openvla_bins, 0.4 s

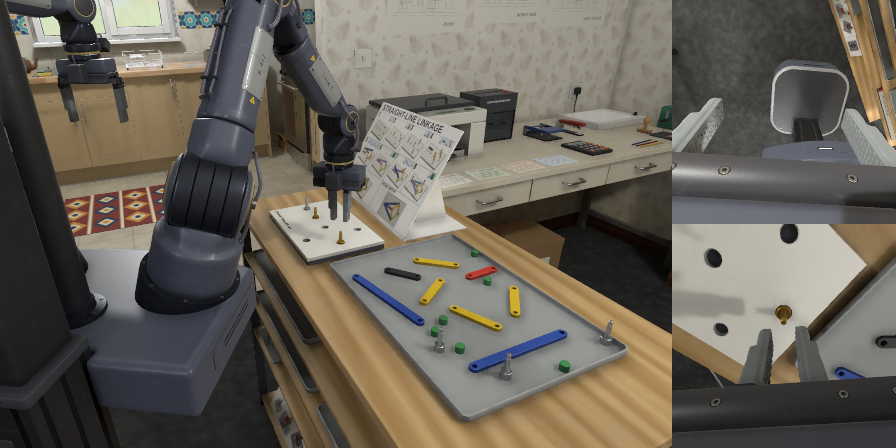R 10 -21 1075, 2 90 43, 93 14 -35, 20. L -530 -240 1028, 2 91 42, 99 4 -14, 110. Base. Camera 536, -2 -91 -42

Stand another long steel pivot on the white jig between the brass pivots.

160 157 63 128 133 130 47 128 128 128 128 128 128 255 128 128 128
